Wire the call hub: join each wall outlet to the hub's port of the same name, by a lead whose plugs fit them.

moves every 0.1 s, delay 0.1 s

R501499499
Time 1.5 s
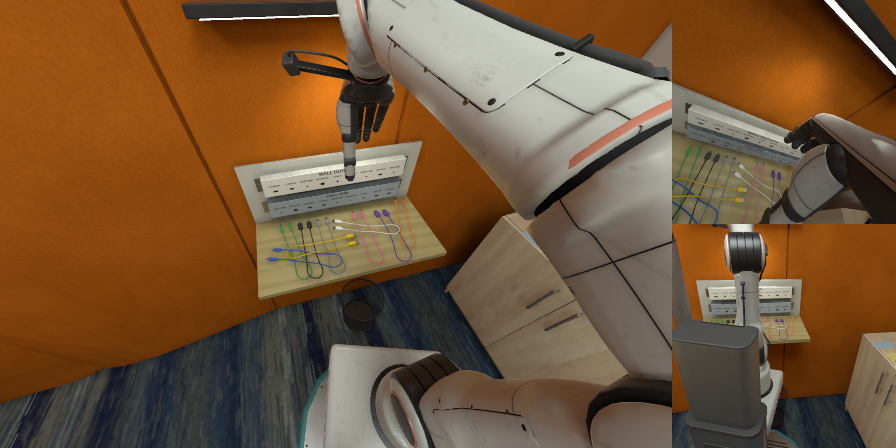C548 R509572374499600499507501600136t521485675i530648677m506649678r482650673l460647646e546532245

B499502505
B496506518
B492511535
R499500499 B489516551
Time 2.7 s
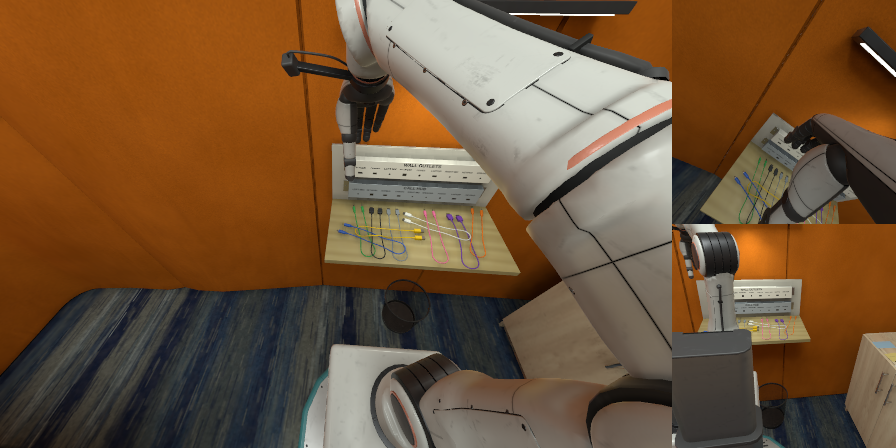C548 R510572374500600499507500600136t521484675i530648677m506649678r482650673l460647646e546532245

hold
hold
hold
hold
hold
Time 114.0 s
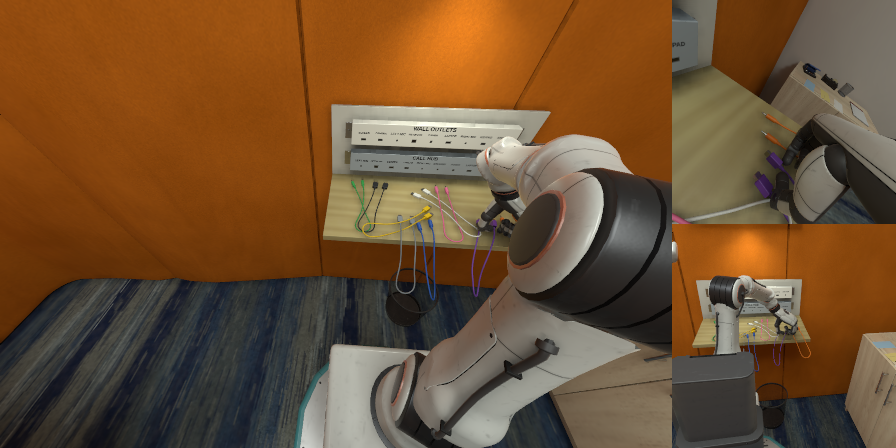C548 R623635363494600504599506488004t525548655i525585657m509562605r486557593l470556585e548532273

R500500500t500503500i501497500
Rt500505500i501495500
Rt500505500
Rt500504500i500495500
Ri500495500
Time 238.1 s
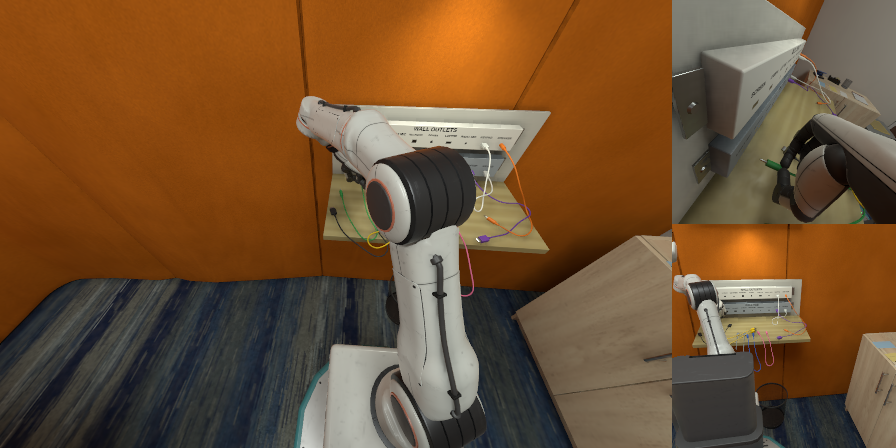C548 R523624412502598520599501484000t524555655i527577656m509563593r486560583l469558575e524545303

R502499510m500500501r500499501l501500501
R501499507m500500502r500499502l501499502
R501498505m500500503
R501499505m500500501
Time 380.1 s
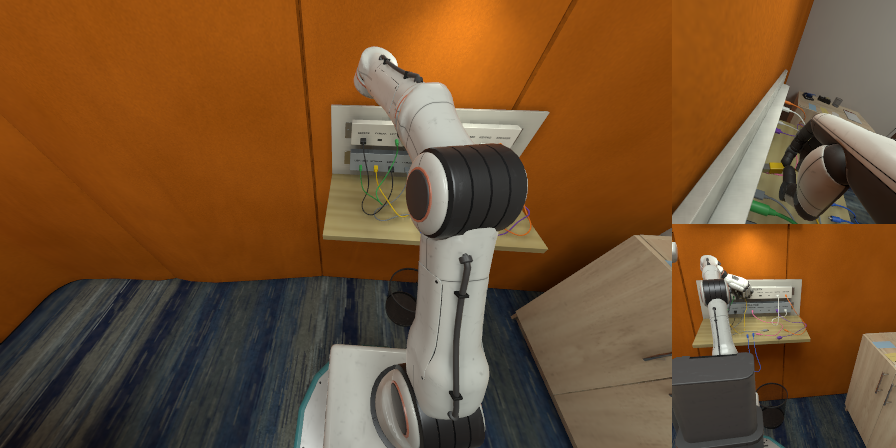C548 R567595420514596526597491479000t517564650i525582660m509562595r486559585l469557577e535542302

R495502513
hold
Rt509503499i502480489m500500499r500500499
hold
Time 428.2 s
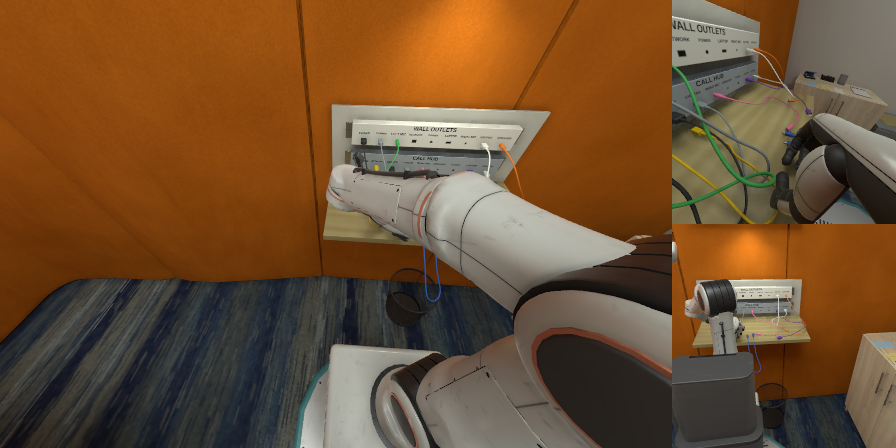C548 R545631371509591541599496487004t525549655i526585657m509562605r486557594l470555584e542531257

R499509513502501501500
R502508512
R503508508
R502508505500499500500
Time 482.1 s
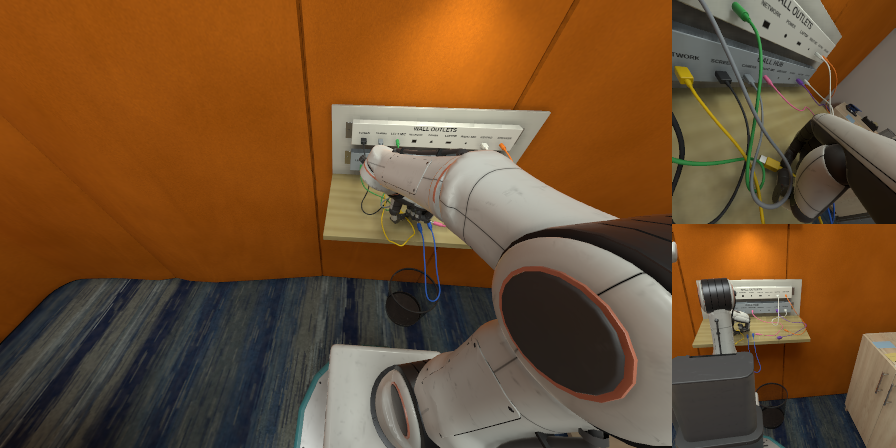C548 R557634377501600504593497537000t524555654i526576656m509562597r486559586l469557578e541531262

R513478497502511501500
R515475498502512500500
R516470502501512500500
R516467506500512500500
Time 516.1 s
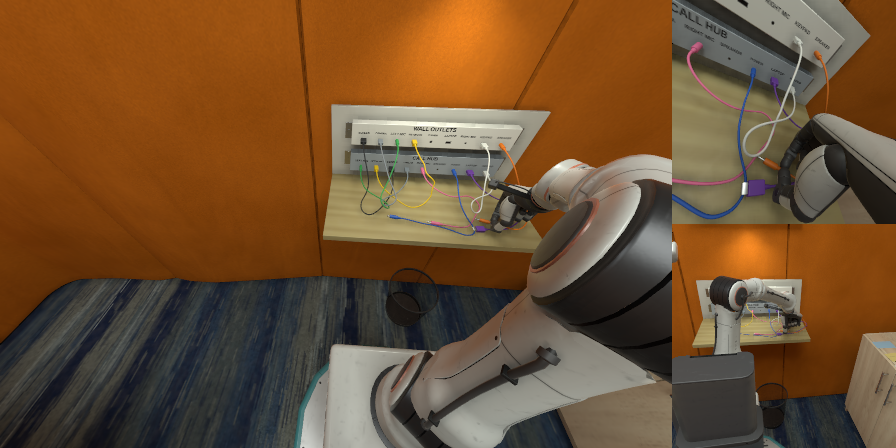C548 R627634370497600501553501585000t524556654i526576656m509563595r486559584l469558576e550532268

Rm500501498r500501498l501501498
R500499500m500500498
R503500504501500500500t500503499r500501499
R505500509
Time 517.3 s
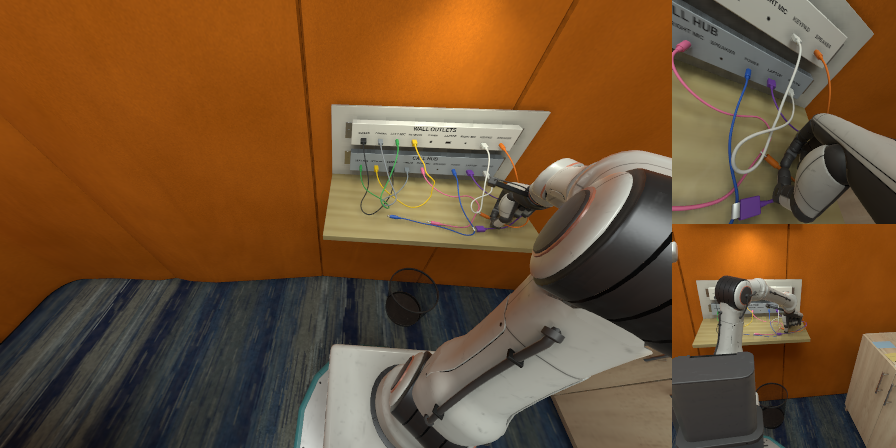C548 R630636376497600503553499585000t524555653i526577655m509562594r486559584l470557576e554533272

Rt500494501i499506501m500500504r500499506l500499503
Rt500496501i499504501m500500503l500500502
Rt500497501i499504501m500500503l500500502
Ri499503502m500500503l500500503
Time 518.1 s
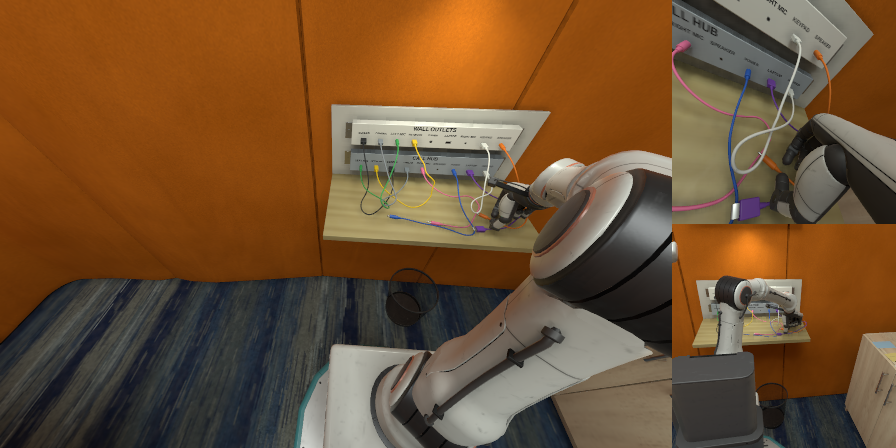C548 R630636376497600503553499585005t524547655i525586656m509561604r486557594l470555584e554533272

R504488497t501509496i502492496r500500496
R504488496t499496501i499502501m499500503r500500502l500500503
R503493497m500500503r500500503l500500503
Rm500501503
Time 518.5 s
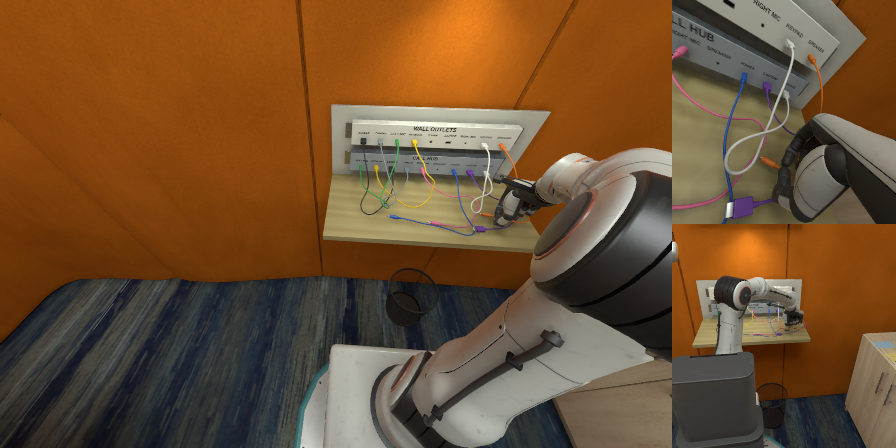C548 R632632375497600503553499585000t525555652i526581654m509561602r486557591l470556581e553533271

Ri500501501m500501501r500500501l500500501
hold
hold
hold
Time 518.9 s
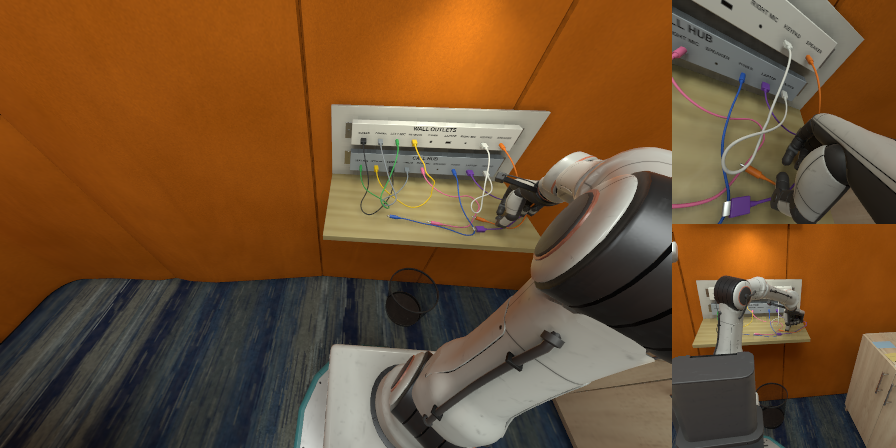C548 R632631375497600503553499585004t524548654i525585657m509562605r486557594l470556584e553533271

R496499499499493500500
R492500498498485501500
R491500498497482501500
R492499498497482501500
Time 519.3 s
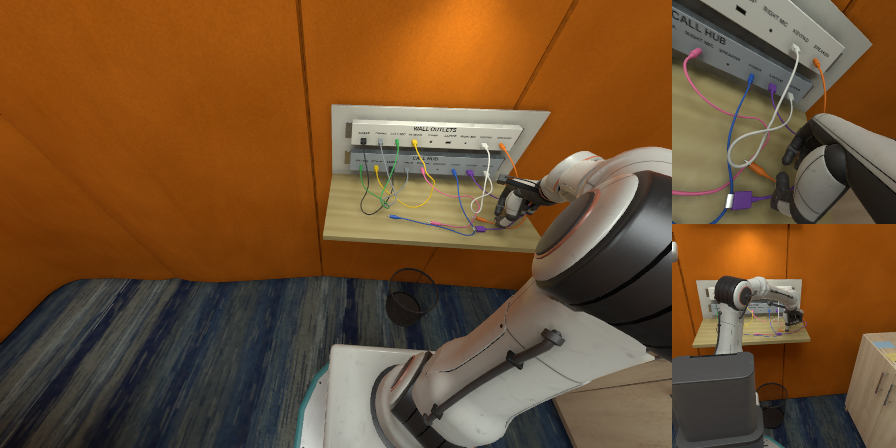C548 R630632374496600501544501590004t524548654i526585657m509562605r486557594l469556584e554533272

R492499498497482502500
R492500498498484502500
R494500498499490501500
hold
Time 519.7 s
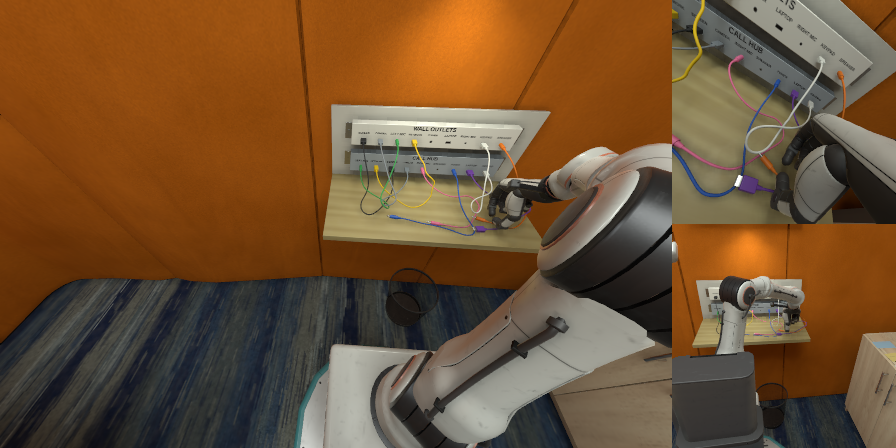C548 R627631373496600496519505598004t524548654i526585657m509562605r486557594l469556584e557534274

hold
hold
R496504501
R493509503
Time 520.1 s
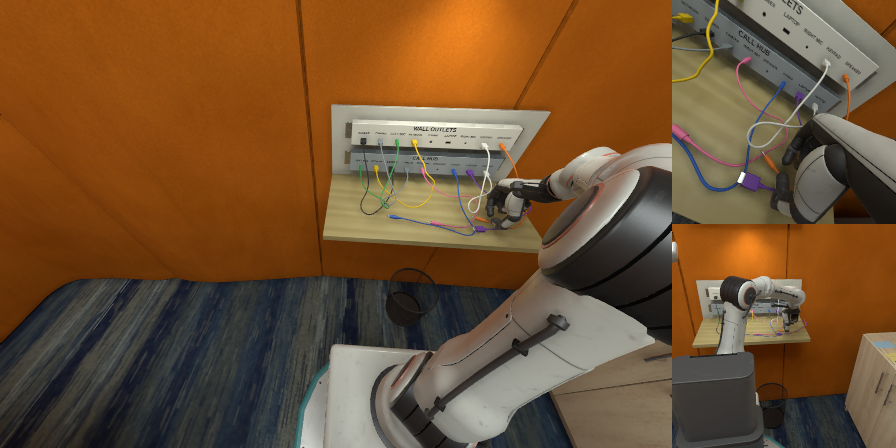C548 R626632373495600496516505599004t524548654i526585657m509562605r486557594l469556584e557534274

R493511502
R497509500501500500500
R499505499
hold
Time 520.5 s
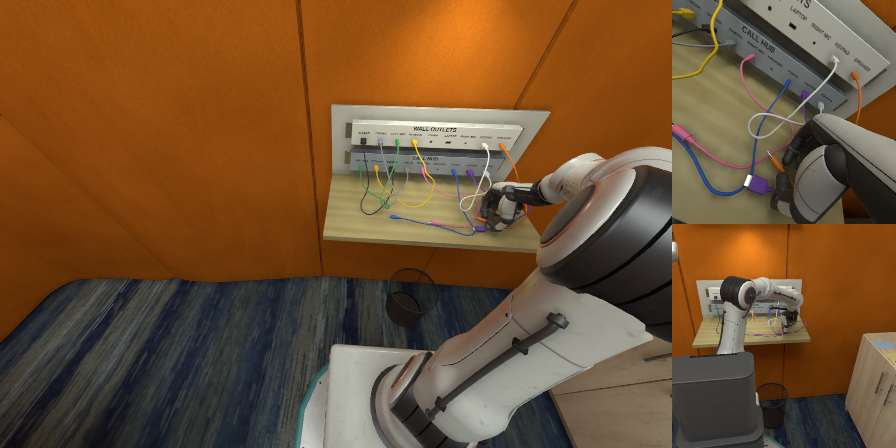C548 R624635374495600496516505599004t524548654i526585656m509562605r486557594l469556584e557534275

hold
Rt500504500i499498501
Rt500506500i500496501
hold
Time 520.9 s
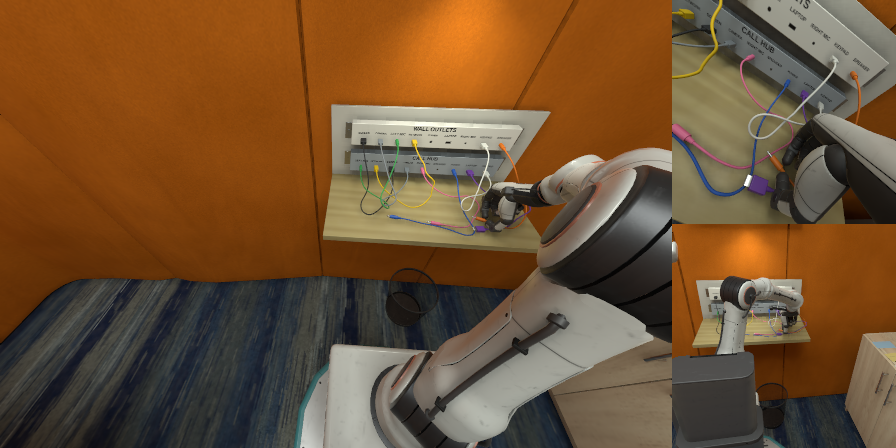C548 R624636374495600497516504599004t524548654i526584656m509562605r486557594l469556584e557534275

Rt500504500i500496501
Rt500498500i500496501
Rt500499500i500500501
Rt501503499i501497499m500500499r500501498l501500499
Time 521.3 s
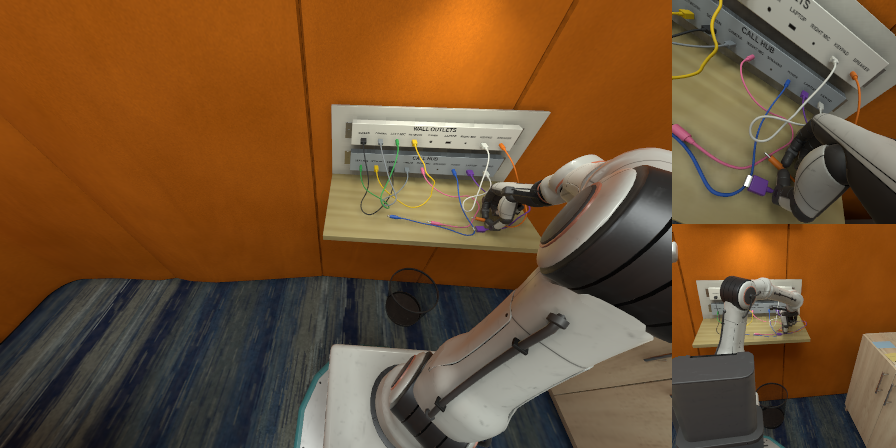C548 R624636374495600497516504599000t524554655i526580656m509562605r486557594l469556584e557534275

Rt501505498m500500496r500501496l501500497
Rm500500495r500500496l501500496
Rm500500496r500500496l500500496
Rm500500497r499501497l500501497
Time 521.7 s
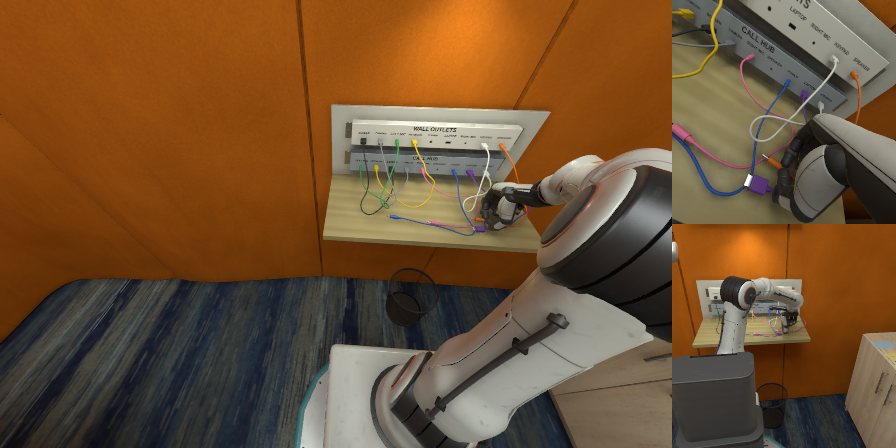C548 R624636374495600497516504599000t525555654i527578655m509562602r486558591l470556582e557534275

hold
hold
R500499499m500500499
R500497499
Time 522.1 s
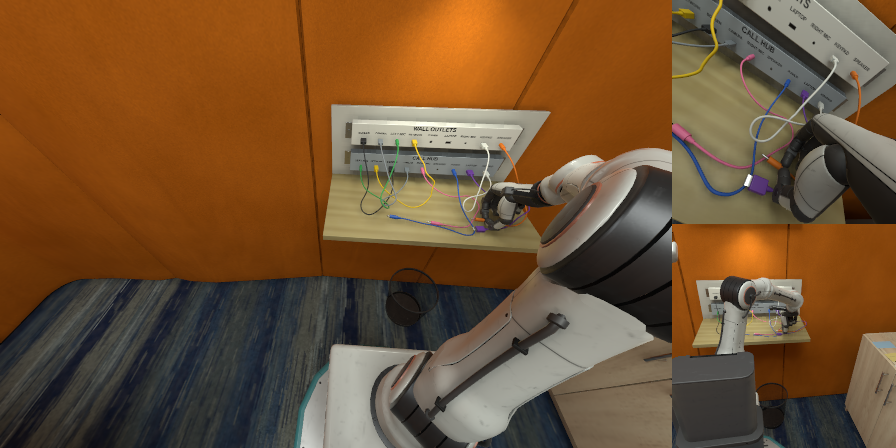C548 R624636374495600497516504599000t525556653i527578655m509562598r486558587l470557579e557534275

R500495499
R500493498t500502500i500498499r500501499
R501492497i500498499m500500497r500501497l500500498
R502492496m500500496r500501496l500501497
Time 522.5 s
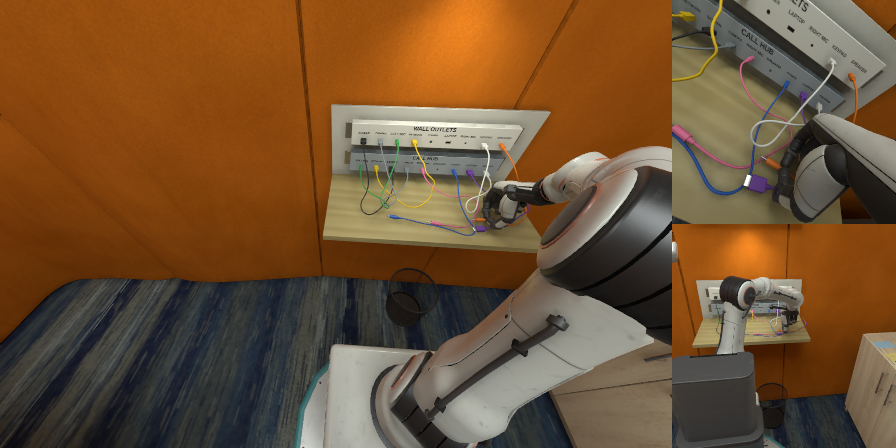C548 R624634374495600496516504599000t525556653i527577655m509562598r486558587l469557579e557534274

Rt500502499i500498499m500500496r500501496l501501497
Rm500501497r500501497l501501497
Rm500501497r500501497
hold
hold
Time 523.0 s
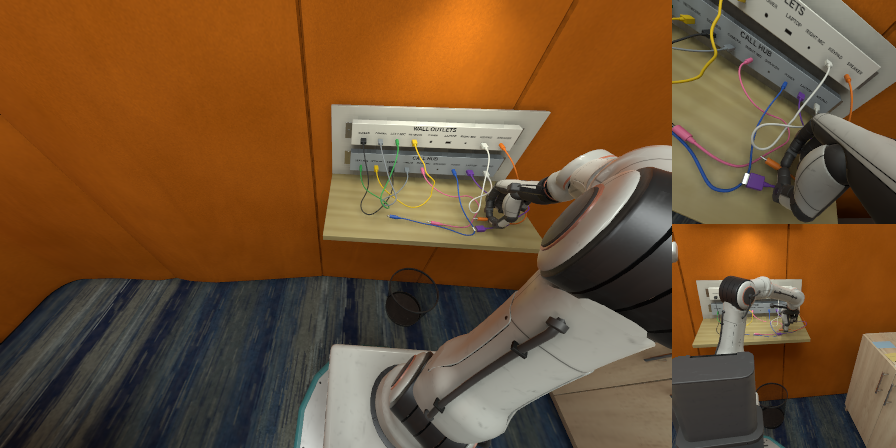C548 R625632373495600496516504599000t525557654i526577655m509563592r486560582l470558574e557534274

R500498496500508500500
R501497491501516500500
R501496489502518500500t500503499i500497499r499501499
R501497490502518500500t501504499i501496499m500501499l500501499
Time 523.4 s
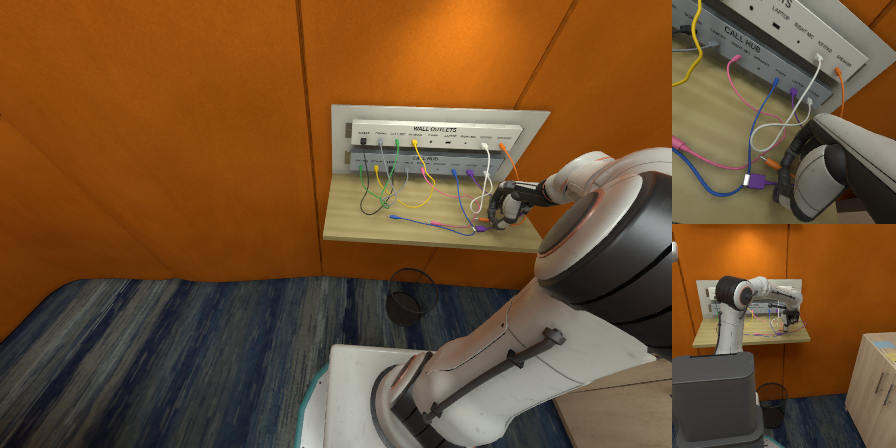C548 R625632371494600498531504595000t525557654i526577655m509563591r486560581l469558574e554533271

R501497491501518500500t501505498i501496498
R501497490501518499500t501506497i501495497m500501499r500501499
R501497490501518499500i501494497m500500499
R500497491501518500500t501507496i501493496
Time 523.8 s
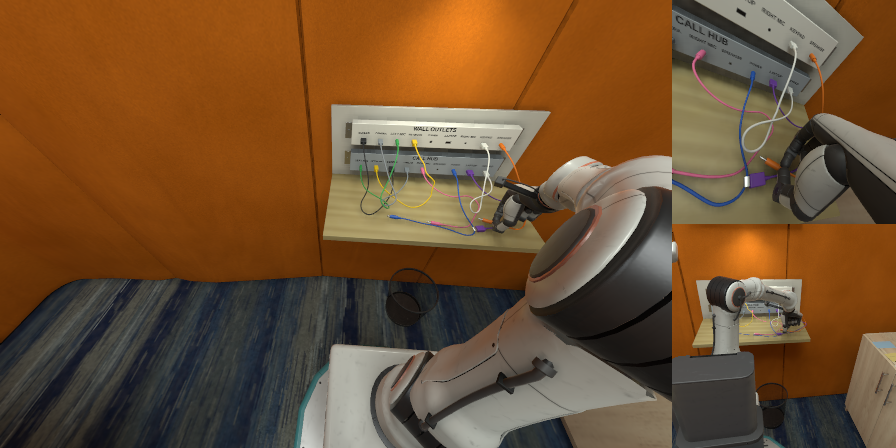C548 R626631367494600502556502583000t525557654i526577656m509564590r485561580l469560573e548531266

R498497492501518500500
R497497492501518499500t501508496
R496498493500518499500
R494498493500518499500
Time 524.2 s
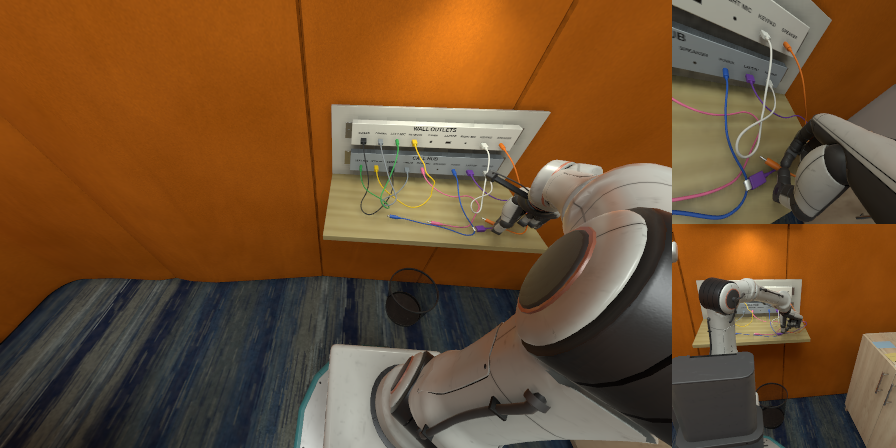C548 R625630364494600506576500564000t525557654i526577656m509564589r486561580l469560573e543531261

R492498493500518499500
R490498494500518499500
R489498495500518499500
R489498496501518499500
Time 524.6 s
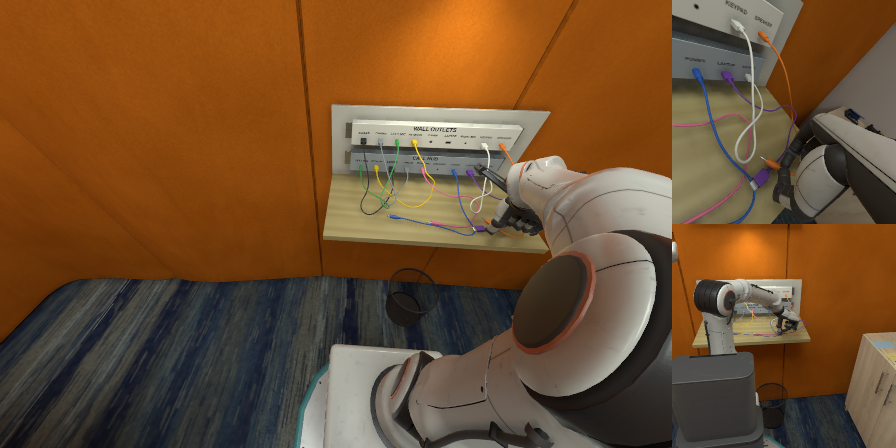C548 R621629361497600509591499541000t525557654i526577656m509564589r486561580l469560573e540531257

R489498496501518499500
R488499497500518499500
R485499498500517500500
R480498499500514500500
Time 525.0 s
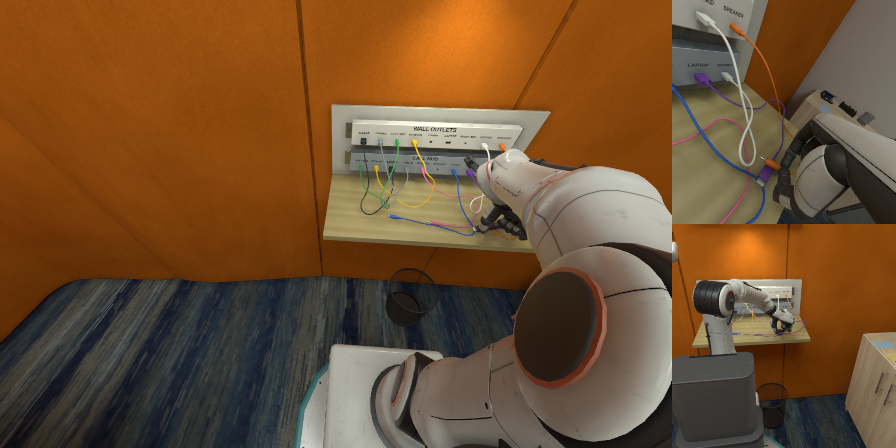C548 R616629360501599511599497514000t525557654i526577656m509564589r486561580l469560573e539531255

R472497501500509500500
R464496504501505500500
R461495508501503501500
R462494512501503501500
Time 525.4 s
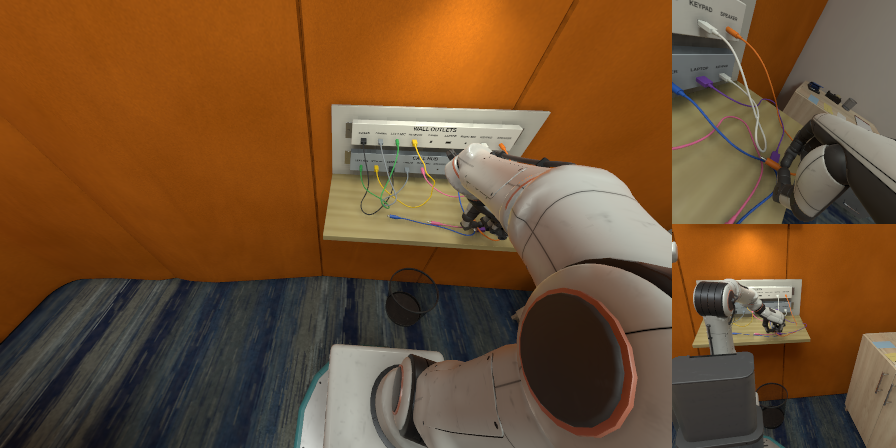C548 R604627361504599513600496501000t525557654i526577656m509564589r486561580l469560573e540531254

R468493520501504502500
R475492528502503503500
R485491534502503503500
R494491537502503503500
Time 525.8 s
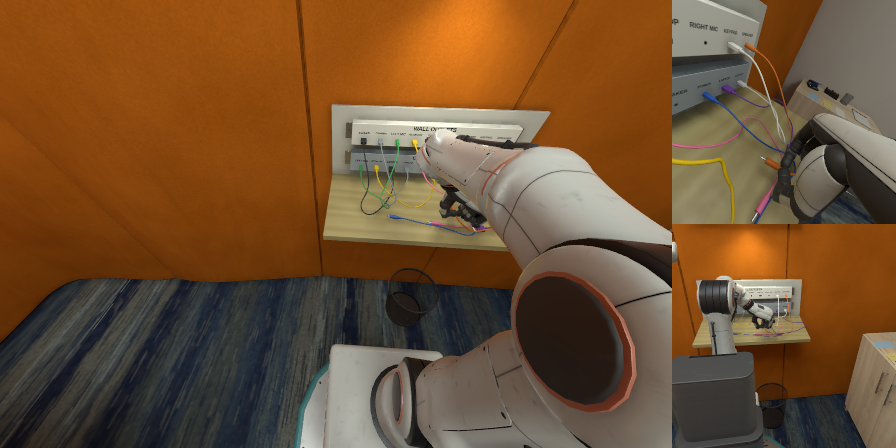C548 R592624370504599515600497496000t525557654i526577656m509564589r486561580l469560573e541531258

R499493539503502503500
R501495539502501502500
R504497539
R505499538501500501500
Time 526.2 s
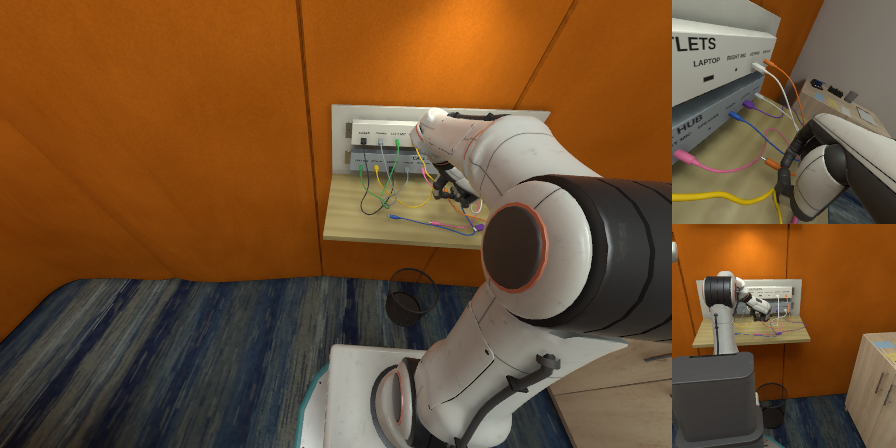C548 R591621389501598518600500492000t525557654i526577656m509564589r486561580l469560573e543532273

R506501533
R505501525
R503500513
hold
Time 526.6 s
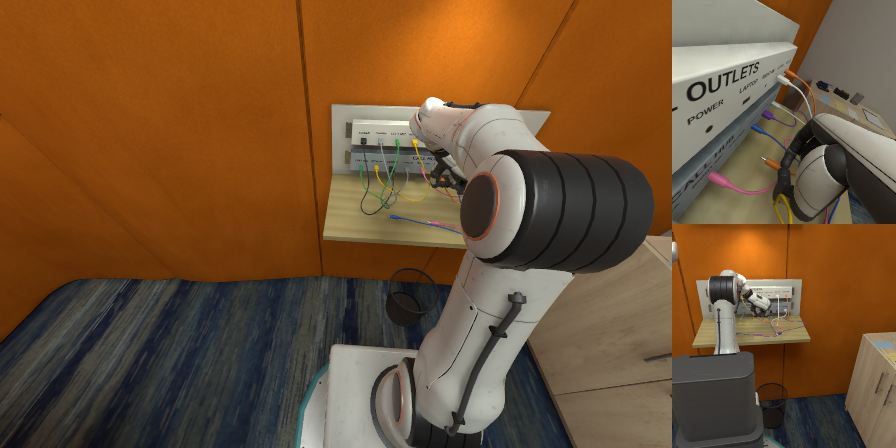C548 R593622402500598518600501492000t525557654i526577656m509564589r486561580l469560573e545536286

R500498499t501507497i501494497l500500499
Rt501504498i501496498r500501499
R500499501t500503499i500497499r500500499
R500500507l501500501
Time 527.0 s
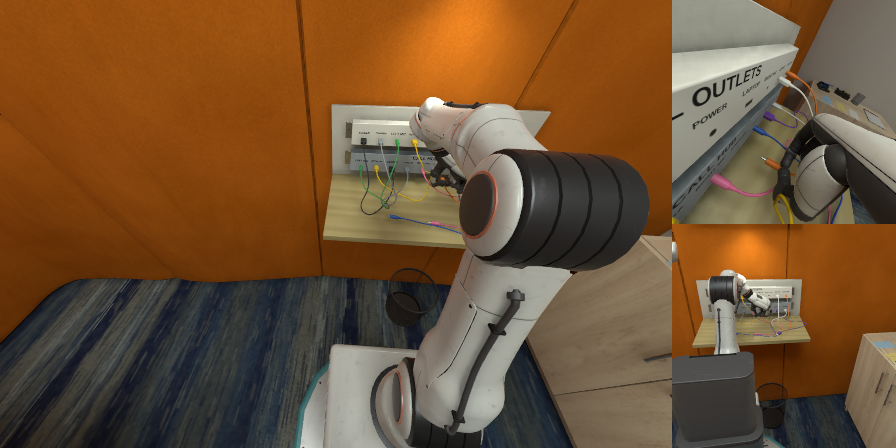C548 R593622402500598518600501492000t525557654i526577656m509564589r486561579l468560572e545536287

R499500515501501499500m500500501r500500501
R499501517
R500501515500501500500
R500500510t501504498i501495498
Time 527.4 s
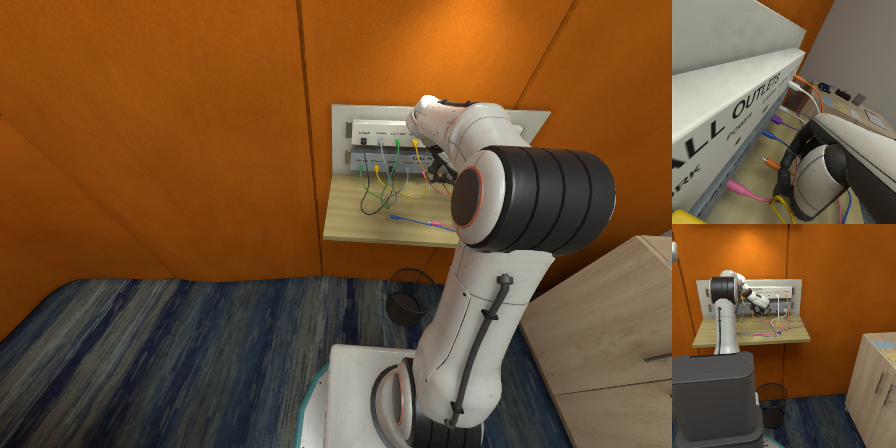C548 R593622408501598519600500491000t524557654i526577656m509564590r486561580l469560573e545538292

R500499507i501496498
R500498505501500500500
R501499505
R501499504
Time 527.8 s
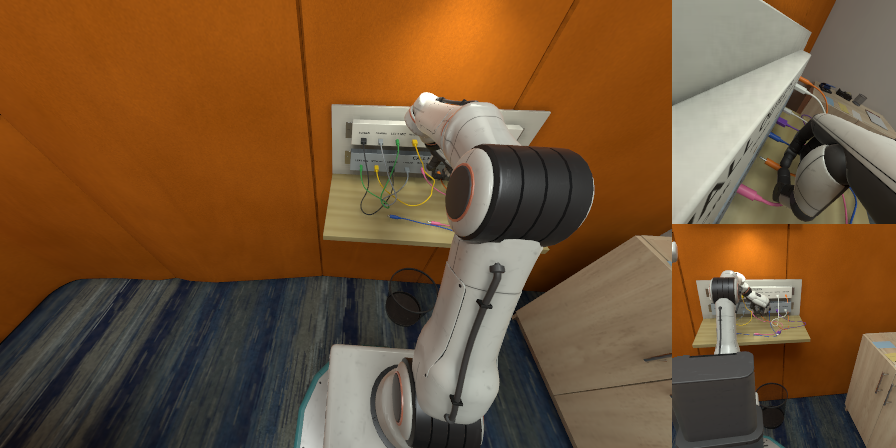C548 R593622412501598519600501491000t525557654i526577657m509564590r486561580l469560573e545540296

R501499503
hold
R500499500
hold
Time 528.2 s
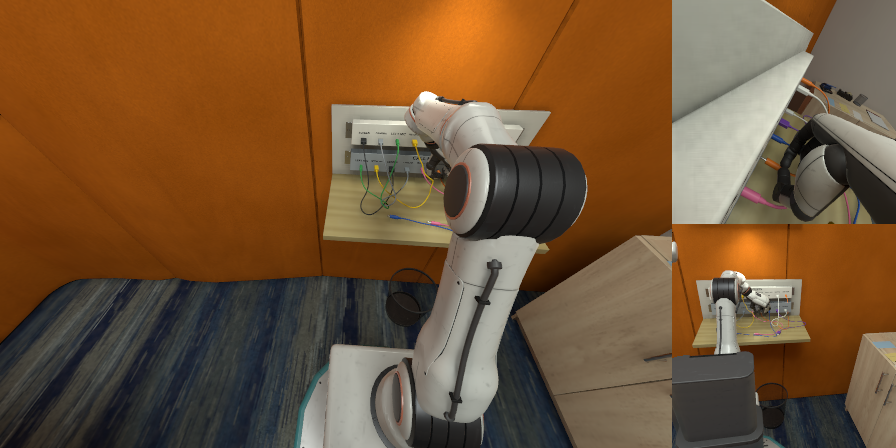C548 R593622413501598519600501491000t525557654i526577657m509564590r486561580l469560573e546540298

hold
hold
hold
R500497499505500500500
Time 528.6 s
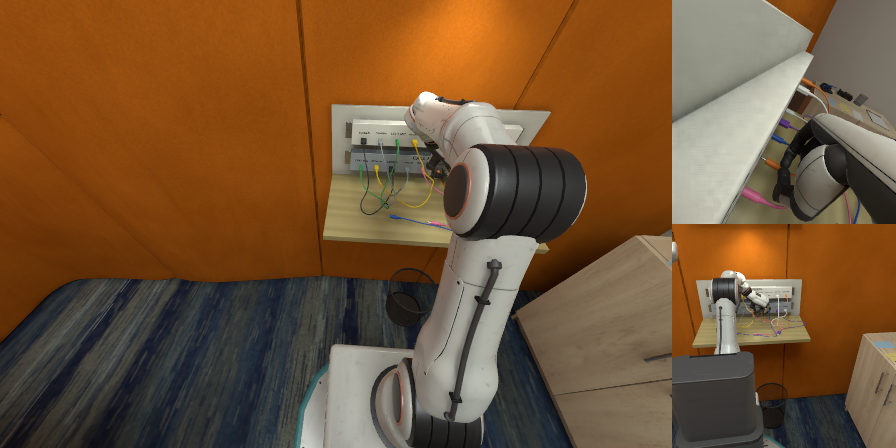C548 R593622413501598519600501491000t525557654i526577657m509564590r486561580l469560573e546540298

R500496498509500499500
R500496499507500499500
R500498501
R500500502
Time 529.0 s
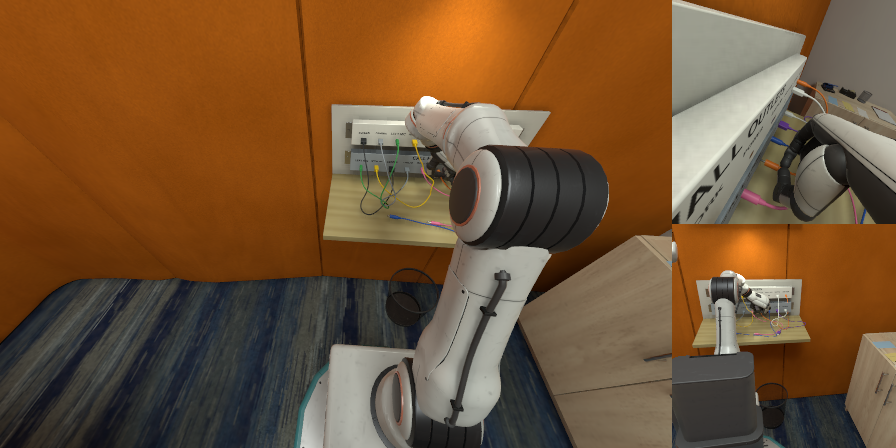C548 R593621414502596528600500491000t524557654i526577657m509564590r486561580l469560573e545538293

R500500501t501505497i501495497m500500499r500500499
Rt501506497i501494497
Rt501507497i501493496l500500499
Rt502509496i502490495l501500500
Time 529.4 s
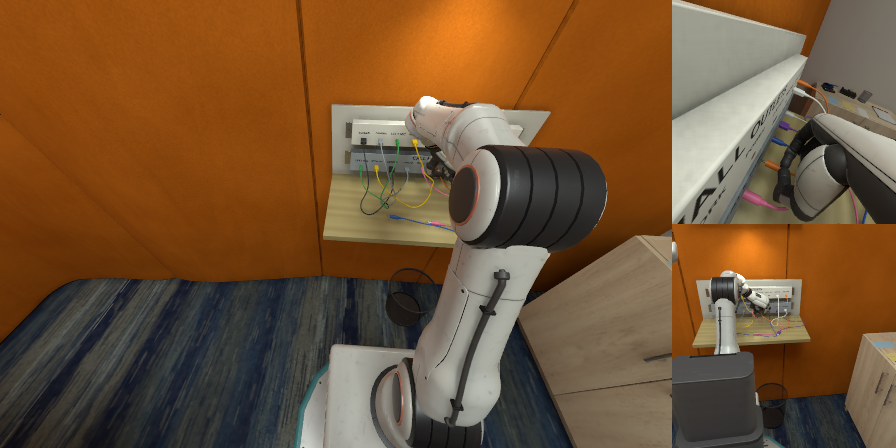C548 R593621414502596528600500491000t524557654i526577657m509564589r486561580l469560573e545538294

R500499501t503515492i503485491m500500501r499500500
R500499503t503518490i503482489
R500499505i504482489
R500499506m500500499r500500499
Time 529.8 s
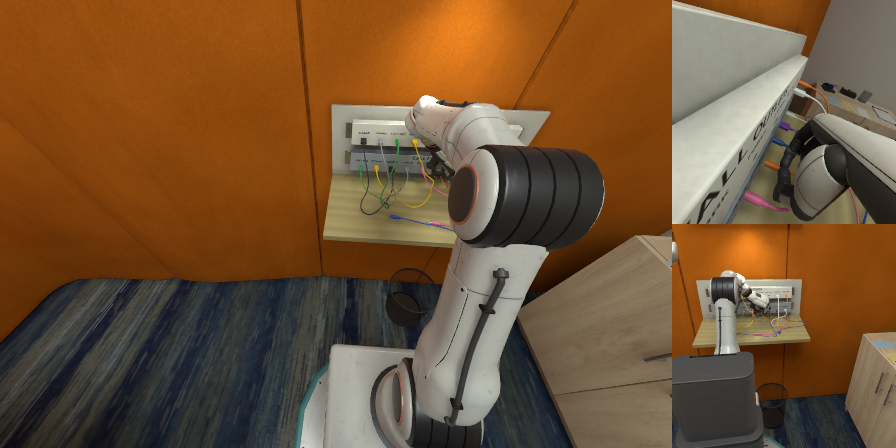C548 R594621415502596528600500490000t524558655i528578657m509564590r485561580l469560573e545539294

R499499507
R500499507500499500500t505517490
R500499508
R500499508
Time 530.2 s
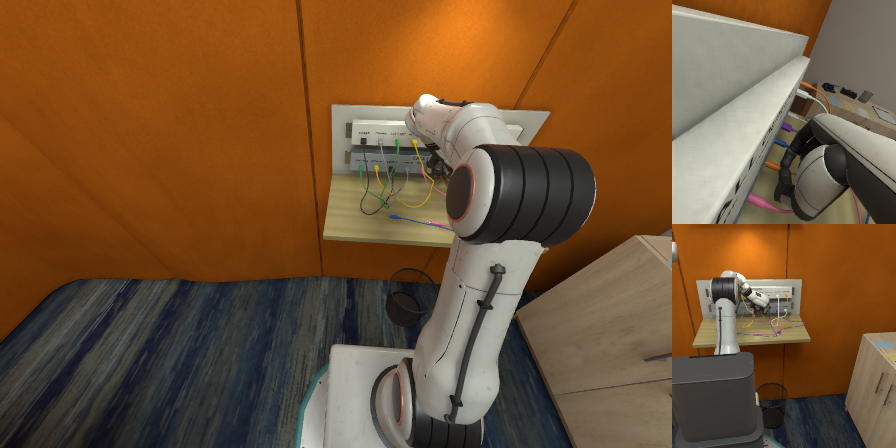C548 R594621417502596528600501491000t523558654i526578657m509564589r486561580l469560573e545539296

R500499507
R501499509
R501499511
R501498513
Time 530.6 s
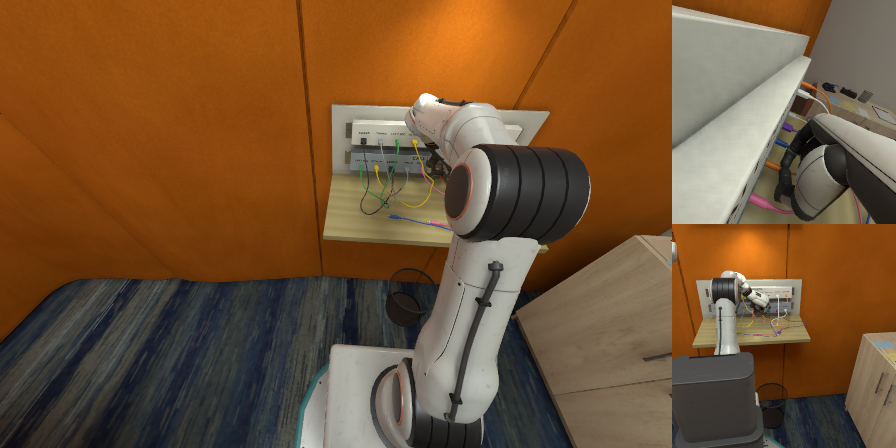C548 R594621418502596527600501490000t523558654i526578657m509564589r486561580l469560573e546540298

hold
R501499513
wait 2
R500499505t502509496i502490495
R500499499t501500500i500499500l500500501
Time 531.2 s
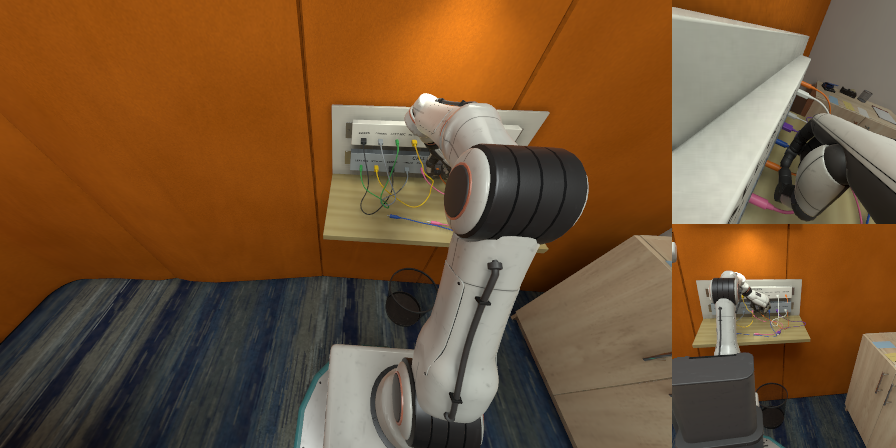C548 R594621418502596528599501490000t523558654i526578657m509564589r486561580l469560573e546540298

R500500497t500499500i500501500l500500501
R500500497t500498500i500502500l501500500
Rt500497500i500503500l501500500
R500498497t500494500i499505500m500499504r500499502l500499502
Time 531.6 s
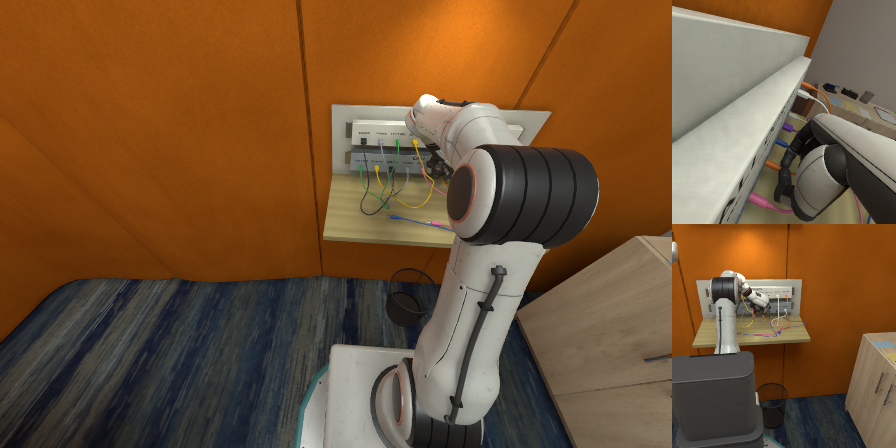C548 R594621416502596528600501491000t523557654i526579658m509564589r486561580l468559573e545539295

R500495496t501493500i499505499m500498509r500499505l501496504
R500490494m500497511r500498505l501498504
R500486492m499499509r500498509l502497505
R500486489500499500500m499501507r500498507l501499507
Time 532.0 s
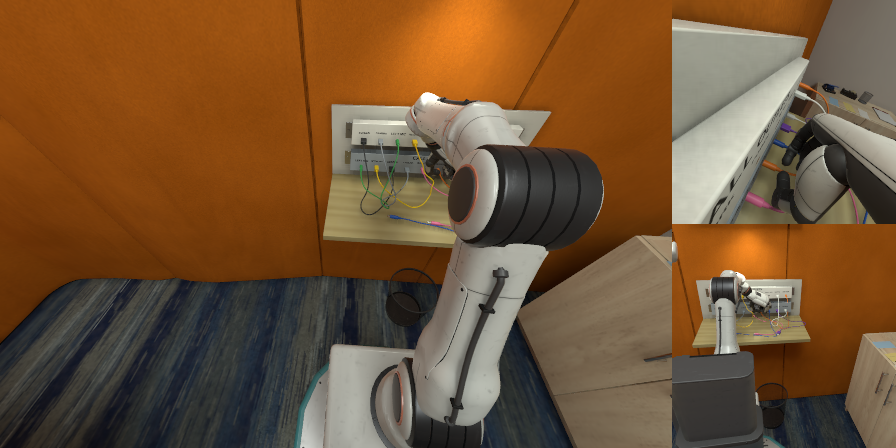C548 R593619415502596528600501491002t524550654i525585657m509561598r486559584l469556577e545538294

R500493482499495499500m500500503r500499507
R501499474498490499500m500501503r500500503l500501504
R501502465497487499500r500500502
R501502461497485498500
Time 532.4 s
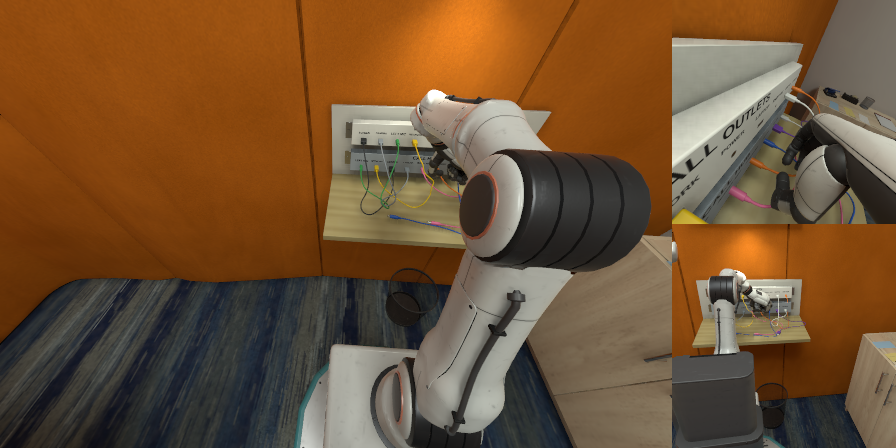C548 R593616409501596527600500497003t524549655i525586657m509561604r486557592l470555583e545535285

R501501459496484498500
R500500459496484498500
R498498459496484498500
R496497459496483498500
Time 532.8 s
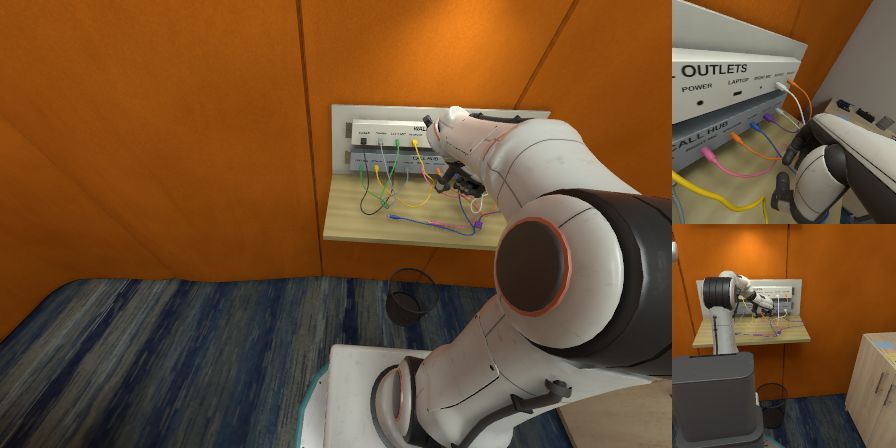C548 R593617390498598522597497523004t524549655i525586657m509562605r486557594l469556585e542531265

R496496459496484498500
R496496461497484498500
R493498464496484499500
R489502467496484499500
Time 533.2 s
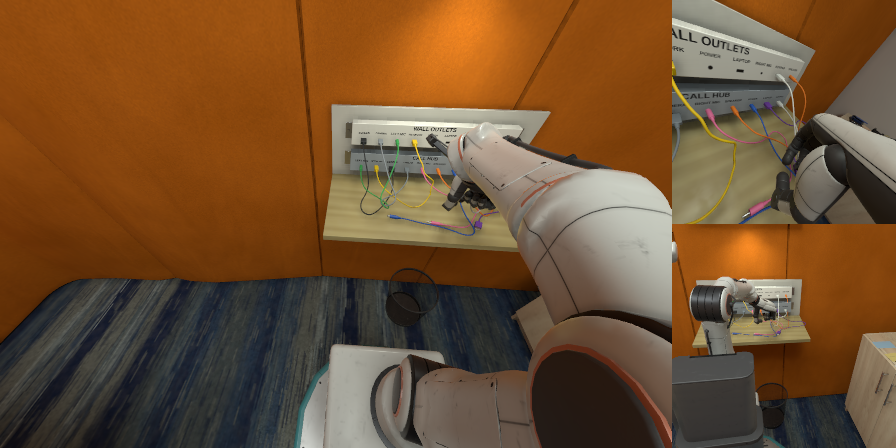C548 R591615373497599517588495547004t524549655i525586657m509562605r486557594l469556585e537532245

R482508476496484498500
R475514485496484498500
R473521497496486499500
R475524506497489500500
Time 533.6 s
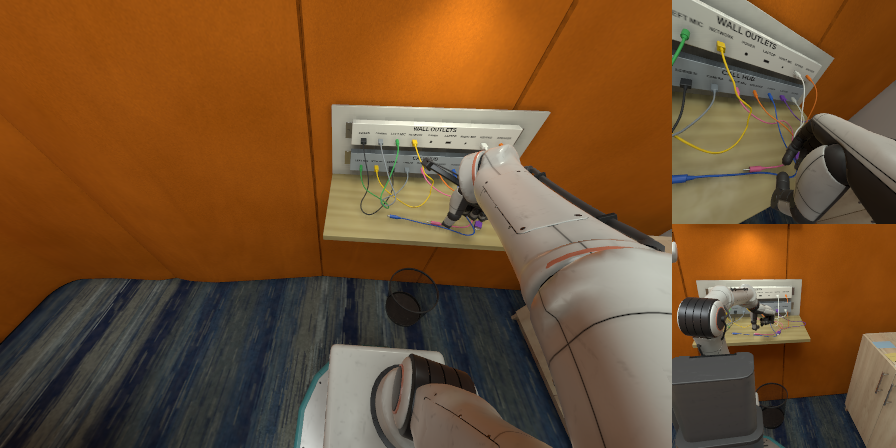C548 R584619362497599511574495568004t524549655i525586657m509562605r486557594l469556585e532535232

R481522512498492500500
R488517513499496500500
R494509508500498501500
hold
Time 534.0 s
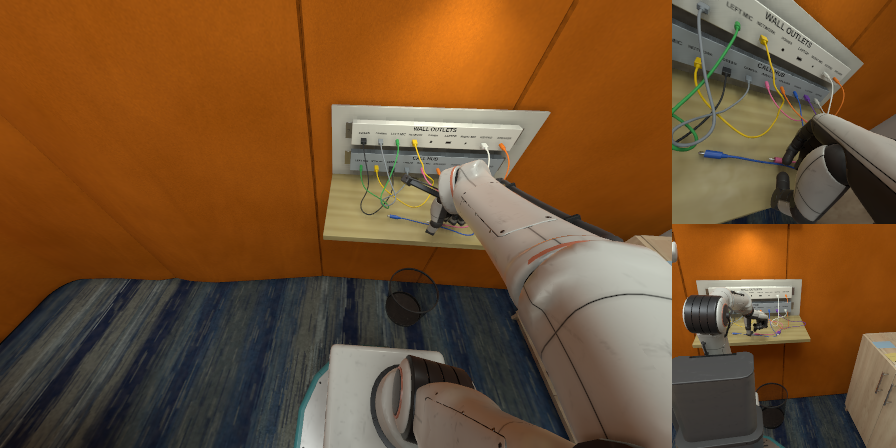C548 R575628365497600507565497576004t524549655i525586657m509562605r486557594l469556585e536534236

R501499500
hold
hold
hold
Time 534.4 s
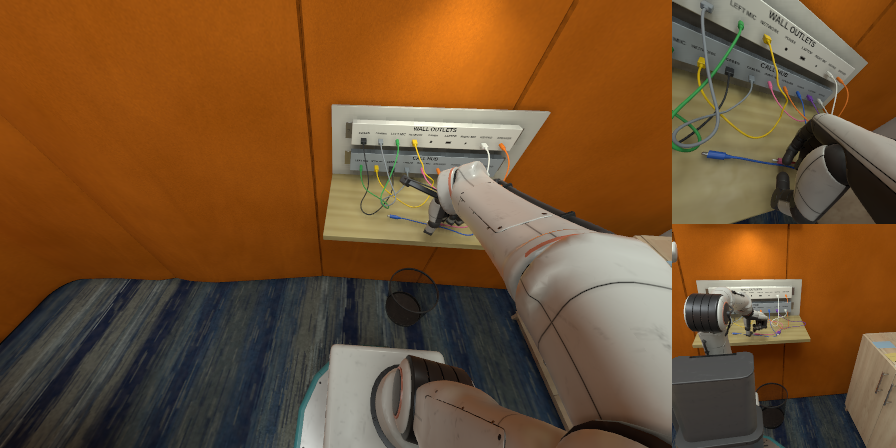C548 R575628366496600507564497577004t524549655i525586657m509562605r486557594l469556585e536534237

hold
R501500501
hold
hold
hold
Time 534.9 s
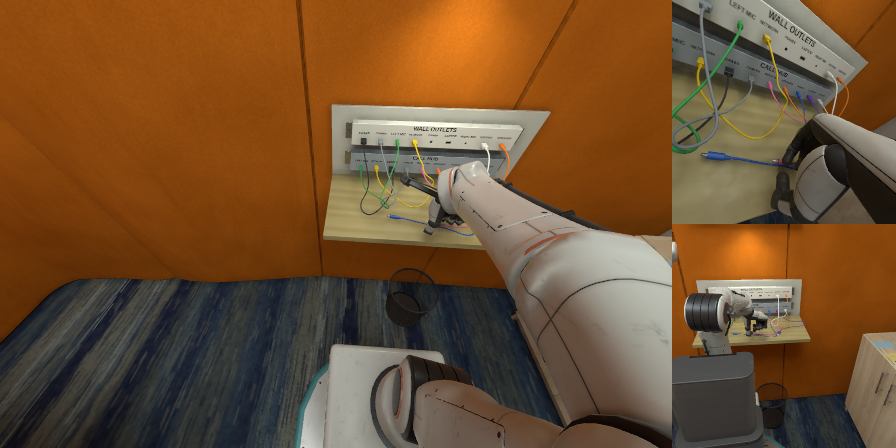C548 R575629366496600507564497577004t524549655i525586657m509562605r486557594l469556585e536534237

R496503507499495500500
R492508514499490499500
R491510516499490499500
R491510513499492500500
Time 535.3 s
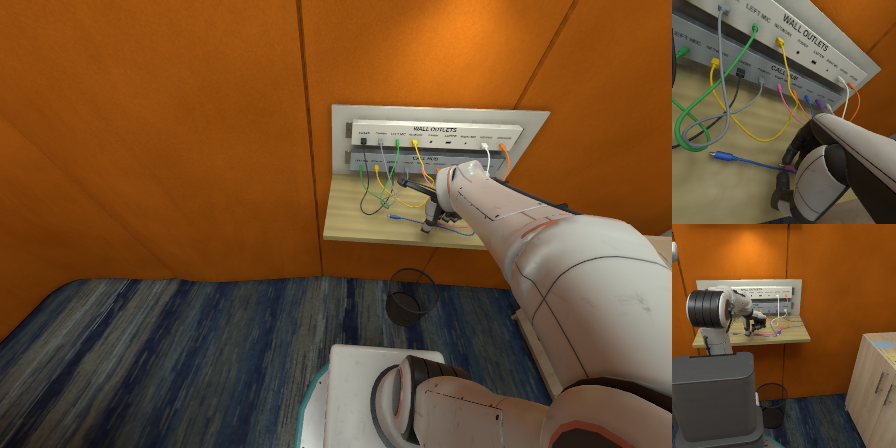C548 R573631370497600505557498582004t524549655i525586657m509562605r486557594l469556585e537533241

R493510509499495501500
R496509504
R498508501i501499500
R499507500501500500500i500499500
